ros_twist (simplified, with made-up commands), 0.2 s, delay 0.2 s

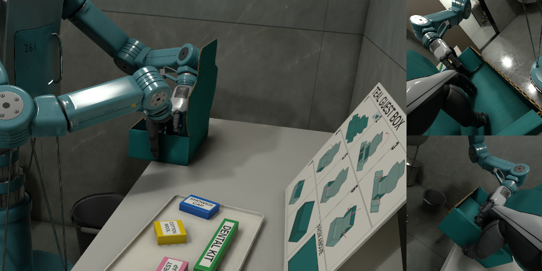R 485 -64 30, 1 11 -99, 5 99 11, 39, tips 15 21 124, 21 75 125, 4 75 125. L 496 68 17, 1 0 -100, 0 100 0, 56, tips 16 -12 124, 21 -84 125, 4 -82 125. Camera 746 -1101 456, -14 93 -34, 98 17 7

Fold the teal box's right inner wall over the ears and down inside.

right_twist: {linear: {x: -0.002, y: -0.008, z: -0.007}, angular: {x: -0.23, y: 0.03, z: 0.00}}
right_gripper: {position: 0.028}
right_thumb: {thumb_x: 0.005, thumb_y: 0.011, thumb_z: 0.002}
right_index: {index_x: 0.000, index_y: -0.007, index_z: 0.000}
right_middle: {middle_x: 0.000, middle_y: -0.005, middle_z: 0.000}
left_twist: {linear: {x: 0.000, y: 0.000, z: 0.000}, angular: {x: 0.00, y: 0.00, z: 0.00}}
left_gripper: {position: 0.055}
left_thumb: {thumb_x: 0.000, thumb_y: 0.000, thumb_z: 0.000}
left_index: {index_x: 0.000, index_y: 0.000, index_z: 0.000}
left_middle: {middle_x: 0.000, middle_y: 0.000, middle_z: 0.000}
